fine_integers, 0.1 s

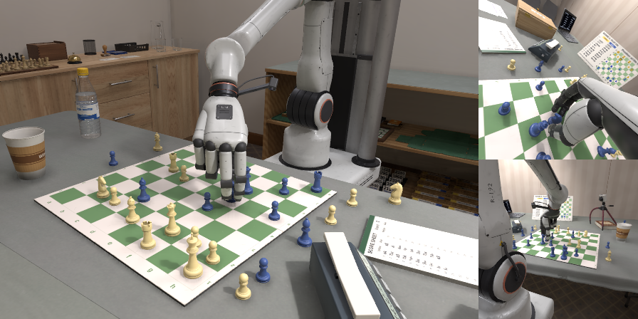R 524 84 38, -1 0 -100, 76 65 -1, 28, tips 21 42 177, 34 91 178, 9 91 177, -14 58 91, -31 56 82. Base. Camera 1100 576 415, -71 -59 -38, -64 77 2
52354,8447,3777,-13149,-28471,52,2822,2107,4154,17664,3406,9142,17816,903,9071,17749,-1386,5801,9096,-3082,5632,8175,0,0,0

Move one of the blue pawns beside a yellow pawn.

52875,8265,6131,-13148,-28481,56,2860,2122,4167,17666,3404,9151,17815,900,9080,17746,-1386,5701,9296,-2982,5632,8375,8,0,0
